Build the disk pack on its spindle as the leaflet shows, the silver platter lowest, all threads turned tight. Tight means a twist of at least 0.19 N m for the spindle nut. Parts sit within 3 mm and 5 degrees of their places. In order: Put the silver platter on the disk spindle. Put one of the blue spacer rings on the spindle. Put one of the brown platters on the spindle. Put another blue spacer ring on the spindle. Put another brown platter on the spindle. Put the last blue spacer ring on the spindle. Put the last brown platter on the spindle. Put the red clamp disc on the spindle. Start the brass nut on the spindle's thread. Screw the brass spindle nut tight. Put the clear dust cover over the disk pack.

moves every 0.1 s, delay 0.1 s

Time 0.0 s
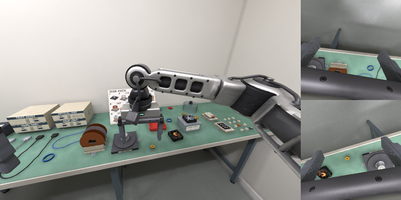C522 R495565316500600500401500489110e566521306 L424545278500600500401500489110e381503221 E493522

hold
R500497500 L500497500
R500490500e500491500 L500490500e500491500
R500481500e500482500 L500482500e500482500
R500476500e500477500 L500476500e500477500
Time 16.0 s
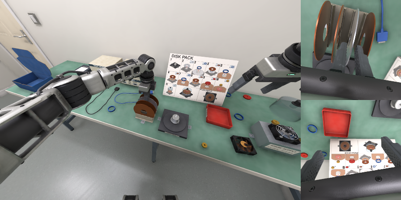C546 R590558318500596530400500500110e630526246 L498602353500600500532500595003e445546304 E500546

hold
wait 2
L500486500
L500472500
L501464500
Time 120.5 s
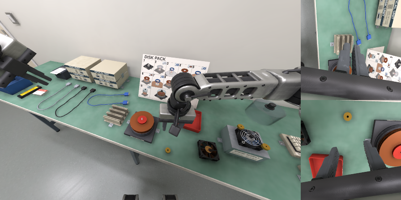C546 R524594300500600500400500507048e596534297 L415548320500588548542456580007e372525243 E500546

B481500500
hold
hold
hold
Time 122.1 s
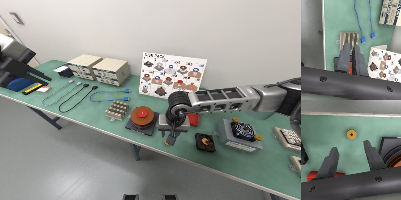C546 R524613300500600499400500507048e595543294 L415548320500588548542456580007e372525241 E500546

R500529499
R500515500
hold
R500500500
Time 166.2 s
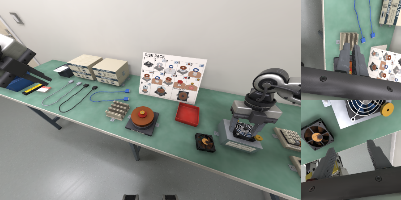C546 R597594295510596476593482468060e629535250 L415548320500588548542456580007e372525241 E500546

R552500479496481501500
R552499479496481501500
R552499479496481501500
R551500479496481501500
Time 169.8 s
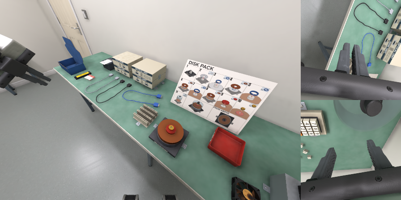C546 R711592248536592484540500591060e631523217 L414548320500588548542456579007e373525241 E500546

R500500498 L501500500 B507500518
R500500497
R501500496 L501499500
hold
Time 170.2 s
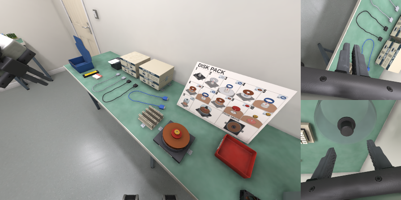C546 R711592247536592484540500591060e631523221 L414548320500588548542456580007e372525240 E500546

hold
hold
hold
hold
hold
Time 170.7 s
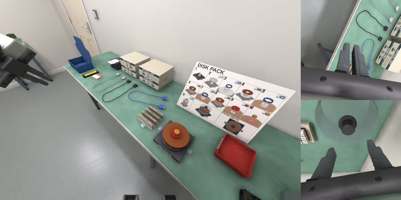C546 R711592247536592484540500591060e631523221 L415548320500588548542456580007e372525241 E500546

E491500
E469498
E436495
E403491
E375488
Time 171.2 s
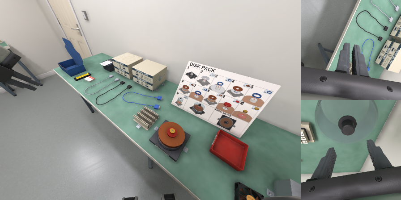C545 R708593269538592488531500595060e631523234 L405548311495588548533456583007e372525227 E494545

E359487
E356487
E366488
E389489
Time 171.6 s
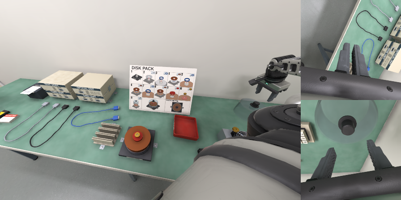C542 R656594371538592509476500597060e609524301 L377550247471588538484456588007e392526158 E462542

E422492
hold
hold
hold
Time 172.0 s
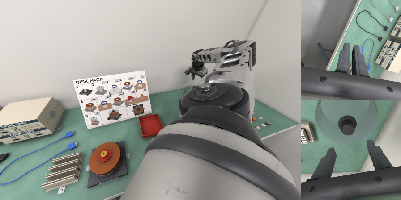C540 R589595419532592524440500580060e572525336 L379550197458588524451456576007e428527121 E439540

hold
hold
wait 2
R501504502
R502508503
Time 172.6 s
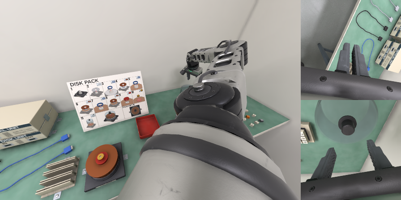C540 R584595420531592524438500579060e570525338 L380550194458588523450456574007e430527119 E438540

R502516502
R501520501
R501515500
R500506500
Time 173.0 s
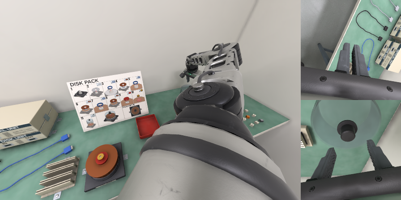C540 R585602421531592524438500579060e568527339 L380550194458588523450456574007e430527119 E438540

hold
hold
R499505498
R498510496
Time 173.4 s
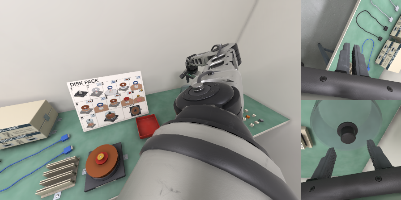C540 R585602421531592524438500579060e567528340 L380550194458588523450456574007e430527119 E438540

R499515497
R501516499
R501514501
R501509500
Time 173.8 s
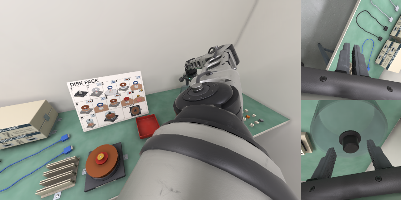C540 R585608420531592524438500579060e566529341 L380550194458588523450456574007e430527119 E438540

R501504500
R500501500
hold
R500500500500500501460
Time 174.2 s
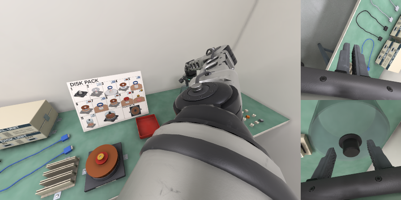C540 R585610420531592524438500579060e565530341 L380550194458588523450456574007e430527119 E438540

R500500500500500501460
R500500500500500500460
R500500500500500500490
R500500500500500500490
R500500500500500500490
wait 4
R499486499
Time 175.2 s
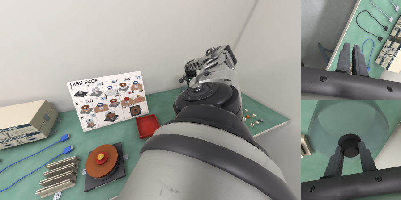C540 R585610420530592524439500579029e565530341 L380550194458588523450456574007e430527119 E438540

R498472498
R499470498500502500500
R496477496500504500500
R486483487500508500500
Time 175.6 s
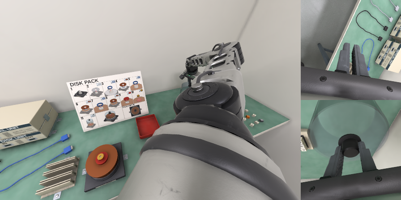C540 R585602420531592524439500579029e568526339 L380550194458588523450456574007e430527119 E438540

R476484476500513500500e515488487
R468487467500515500500
R463491462500516500500
R460495460500516500500
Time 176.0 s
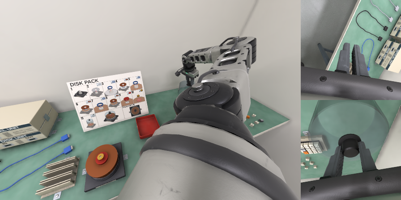C540 R575595411534592519453500588029e574522334 L380550194458588523450456574007e430527119 E438540

R459496459499516500500
R460496459499515500500
R460496459499515501500e501500499
R460496459500516501500e499505502
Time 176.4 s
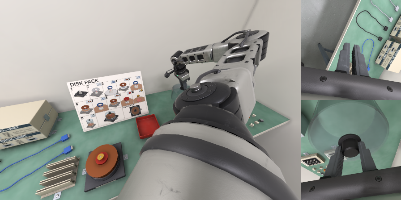C540 R559593394538592511474500597029e575518332 L380551194458588523450456574007e430527119 E438540

R458496459500516500500
R458497459499516500500
R458497459499516501500
R459497459499516501500
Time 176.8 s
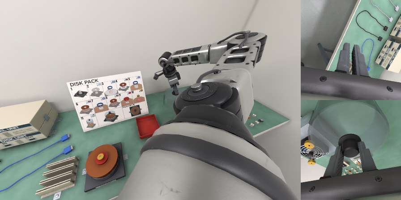C540 R542591377539592502497499600029e574519333 L380550194458588523450456574007e430527119 E438540

R459496459499515500500
R458496459499515500500
R458496459499516500500
R459496459499516500500
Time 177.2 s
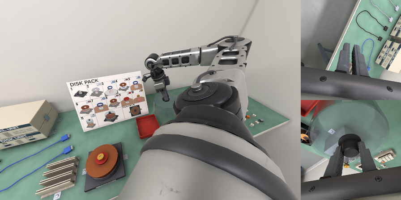C540 R524589360538592493519500598029e569523338 L380550194458588523450456574007e430527119 E438540

R459496460500516500500
R458495460500516500500
R458495460500516500500
R459496460500516500500
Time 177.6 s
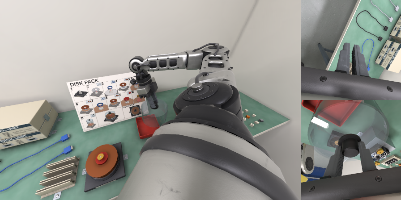C540 R506588343536592484541500591029e558530345 L380550194458588523450456574007e430527119 E438540

R459496461500516501500
R459495461500516501500e462515509
R458495460500516500500e459512508
R458496460499515500500
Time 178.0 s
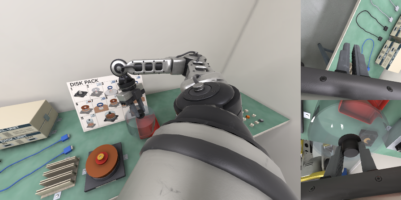C540 R489586326531592477561500579029e543538350 L380551194458588523450456574007e430527119 E438540

R459496461499515500500
R459495461500516500500
R458495460500516500500
R458495460500516500500
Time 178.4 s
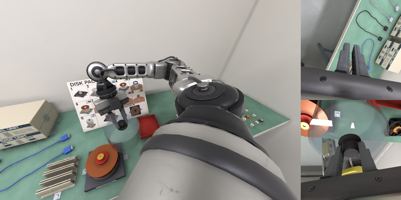C540 R471584309525592470577500564029e524544351 L380551194458588523450456574007e430527119 E438540

R460497462500515501500
R468503470500513501500
R477511479500509500500
R488518490
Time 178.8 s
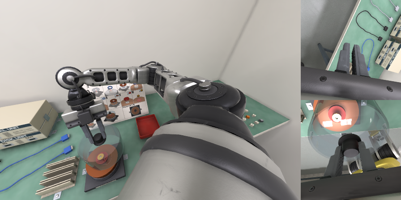C540 R455584294518592466589500546029e507547348 L380551194458588523450456574007e430527119 E438540

R496520497
R501513500
hold
hold
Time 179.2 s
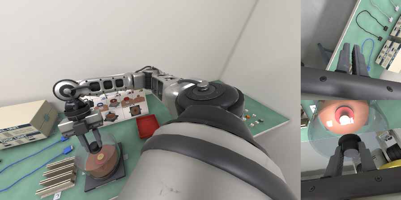C540 R452591291517592465590500543029e504551346 L380551194458588523450456574007e430527119 E438540

hold
R497510500
R494520499
R496526498
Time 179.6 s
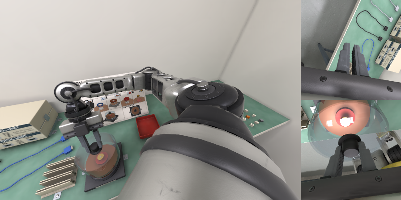C540 R451594291517592465590500543029e504551346 L380551194458588523450456574007e430527119 E438540

R498525499
R500521500500501500500
R500515501
R500510500
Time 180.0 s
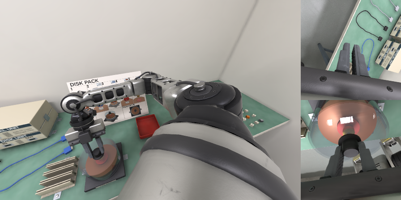C540 R450604290517592465591500542029e504556344 L380551194458588523450456574007e430527119 E438540

R500506500
R500503500
hold
hold
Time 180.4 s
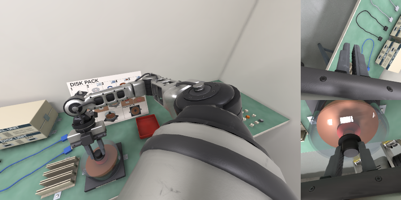C540 R450606291517592465591500542029e505557344 L380551194458588523450456574007e430527119 E438540

R500500500500500500527
hold
hold
hold
R500497500
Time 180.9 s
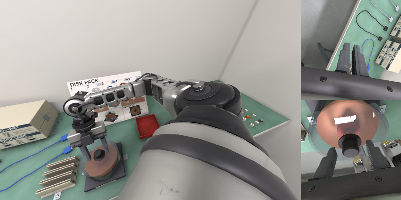C540 R450606291517592465591500542056e504557344 L380551194458588523450456574007e430527119 E438540

R500484500
R501470499e498485505
R506460493
R511457488
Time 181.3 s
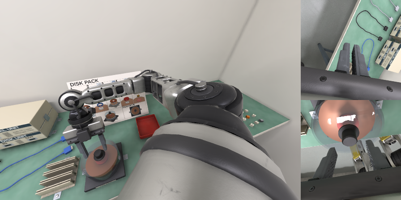C540 R450598290516592465591500542056e504554345 L380551194458588523450456574007e430527119 E438540

R512463487
R510474489
R506487494
R502496498
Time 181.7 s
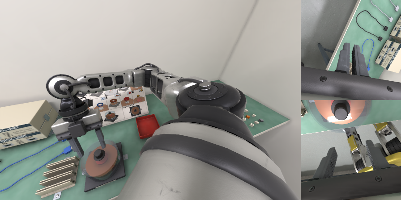C540 R455584285516592465591500542056e503548346 L380551194458588523450456574007e430527119 E438540

hold
hold
hold
hold
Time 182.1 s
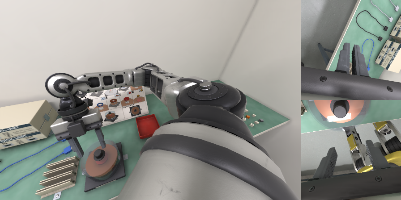C540 R455584285517592465591500542056e503548346 L380551194458588523450456574007e430527119 E438540

hold
hold
hold
hold
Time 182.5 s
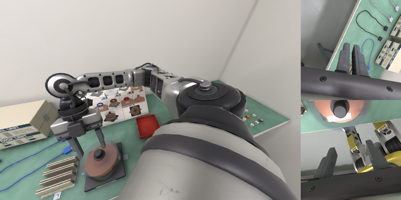C540 R455584285517592465591500542056e503548346 L380551194458588523450456574007e430527119 E438540

done
